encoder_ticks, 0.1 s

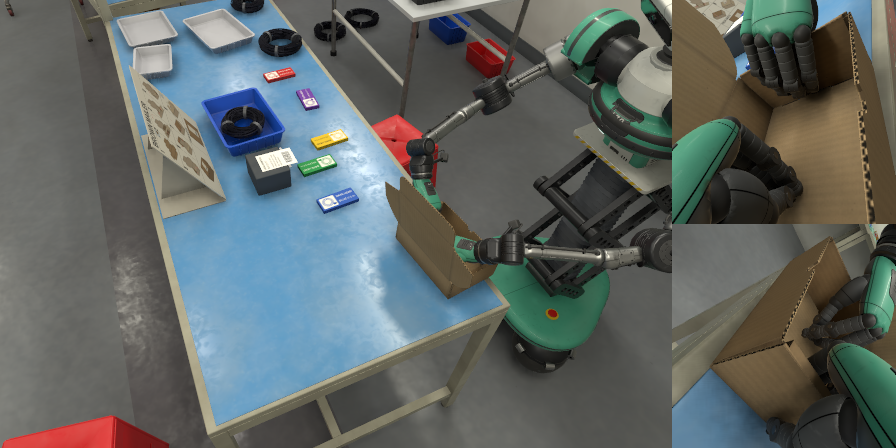R joints 55 23 -45 62 80 -65 -91, 611 -92 771, 35 7 -94, -15 99 2, 4, tips 16 39 123, 21 58 123, 5 58 123, -12 58 121, -27 59 108. L joints 50 24 -47 70 72 -49 -38, 605 52 766, 10 -16 -98, -54 82 -18, 0, tips 14 -48 122, 22 -49 125, 4 -47 123, -13 -51 122, -28 -53 109. Torso joints 235. Base. Camera 1191 616 1794, -26 -59 -76, -92 39 1
2669,2308,1538,2751,2963,1312,1013,4,16,39,123,21,58,123,5,58,123,-12,58,121,-27,59,108,2617,2320,1510,2842,2863,1494,1613,0,14,-48,122,22,-49,125,4,-47,123,-13,-51,122,-28,-53,109,235,0,0,2048

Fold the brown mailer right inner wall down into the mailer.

2673,2301,1541,2738,2967,1316,1002,0,17,62,113,21,53,121,5,52,120,-12,57,121,-27,59,108,2614,2311,1504,2818,2861,1499,1600,0,20,-75,105,19,-32,116,5,-41,120,-13,-52,122,-28,-53,109,234,0,0,2048
